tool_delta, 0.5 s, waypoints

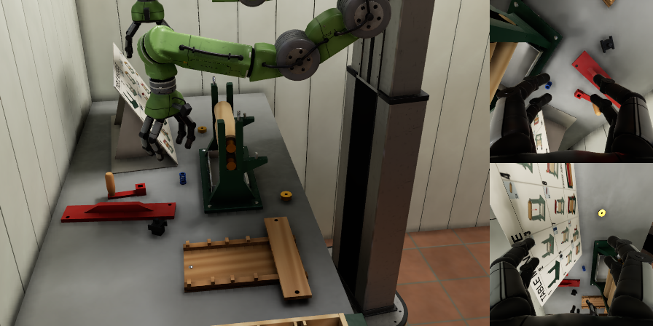R -282 468 1529, 0 100 0, 99 0 11, 112, tips 18 -64 147, 18 64 147, -18 64 147, -18 -64 147. L -190 591 1144, 1 100 1, -73 2 -69, 66, tips 18 41 147, 18 -41 146, -18 -41 146, -18 41 147. Base. Camera 763, -1 49 87, 100 1 0

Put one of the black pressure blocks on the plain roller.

R499500500t500500500i500500500m500500500r500500500 L566602607498499448499i500500500m500500500r500500500 B500500500
